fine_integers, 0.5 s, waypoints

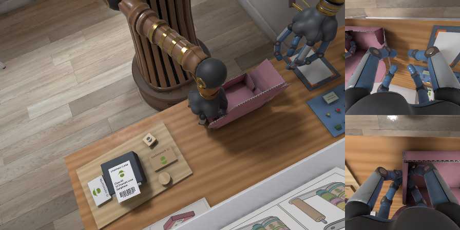R 614 -88 826, 3 0 -100, 69 73 3, 15, tips 0 -12 176, 24 0 175, 1 23 174, -10 -1 173. L 596 249 937, 15 -24 -96, -70 66 -27, 48, tips 0 34 179, 34 0 179, 0 -34 179, -34 0 179. Base. Camera 837 -270 1601, -33 8 -94, 42 91 -7
61353,-8803,82650,11485,28910,257,1505,0,-1193,17567,2367,40,17478,129,2272,17435,-960,-86,17324,59620,24912,93697,-12063,28241,-4343,4815,0,3366,17908,3368,-22,17912,5,-3409,17930,-3432,4,17912,0,0,0

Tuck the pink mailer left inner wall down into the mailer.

61325,-8712,82408,11450,28929,237,0,0,-748,17245,2220,-446,17448,-238,2051,17360,229,177,16550,59754,20697,90779,-11793,28221,-2531,4819,0,3421,17895,3361,-21,17916,4,-3397,17934,-3391,6,17938,1,-1,-1
